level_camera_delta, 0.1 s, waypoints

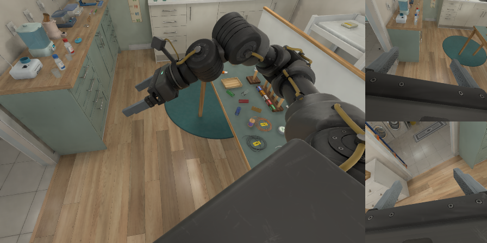R -129 309 343, -87 50 -4, 5 16 99, 110. L -608 246 11, -11 36 93, 99 13 7, 110. Base. Head -33 50. Camera 779, 0 77 64, 100 0 0

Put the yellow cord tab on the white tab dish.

R500500500500500500500 L501499500500500500500 B546498433 E503500
